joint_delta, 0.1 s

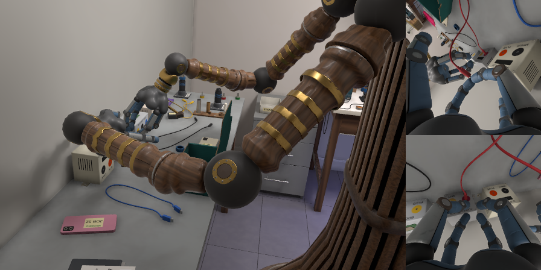R joints 52 38 -82 107 31 -77 2, 740 -115 927, 48 24 -85, 63 58 52, 29, tips 0 -24 179, 24 0 178, 0 24 179, -25 0 179. L joints 44 46 -74 79 101 -67 -74, 740 35 974, 3 -88 -46, 1 47 -89, 0, tips 0 6 163, 122 0 174, 0 -8 163, -122 0 174. Torso joints 441. Base. Camera 330 1024 1465, 13 -90 -42, -99 -16 5

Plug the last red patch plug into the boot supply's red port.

R557479522493656550410499t500500499i500500500m500500500r500500500 L532418519503561540422500t500485486i499500500m501526475r501500500 B500500500
